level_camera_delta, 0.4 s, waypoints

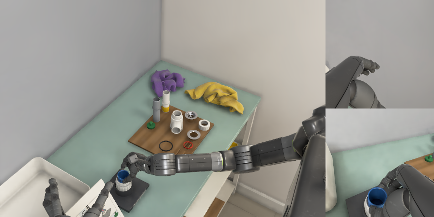R -122 1041 809, -54 83 -12, -25 -3 97, 23, tips 15 21 124, 15 73 125, 6 45 63, -10 43 56, -22 42 51. L -161 621 452, 2 -17 98, 100 1 -2, 96, tips 15 12 123, 21 -106 124, 4 -106 125, -13 -107 122, -28 -104 102. Base. Camera 1142, 1 66 75, 100 -2 0

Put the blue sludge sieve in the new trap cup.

R500510500500500500485t501510498i501490498m500499500r500500501l501499501 L500500500500500500500
